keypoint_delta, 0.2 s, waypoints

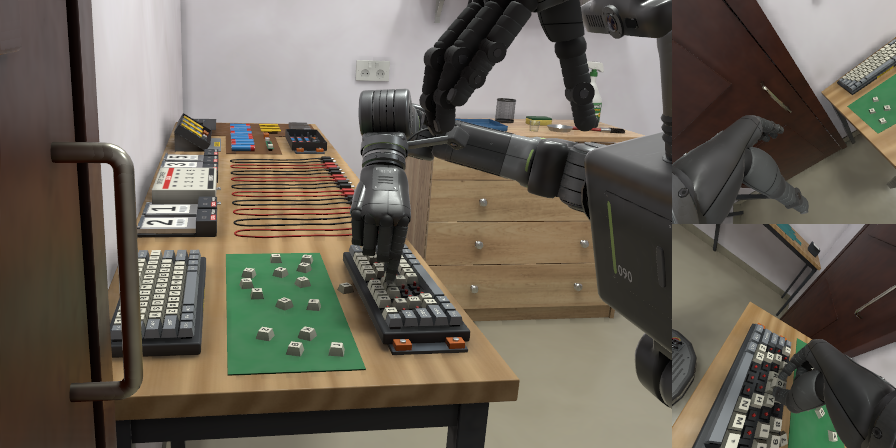R 86 329 893, 0 100 0, -4 0 -100, 2, tips 15 34 124, 16 59 125, 6 44 68, -10 41 60, -21 40 55. L 133 67 523, 0 100 0, 99 0 16, 96, tips 15 12 123, 21 -106 124, 4 -106 125, -13 -107 122, -28 -104 102. Base. Camera 387, 1 29 96, 100 -4 0

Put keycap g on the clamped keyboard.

R517503510498500495503500504t501505499i501495498m500500500r500500500l500500500 L500500500 B500500500
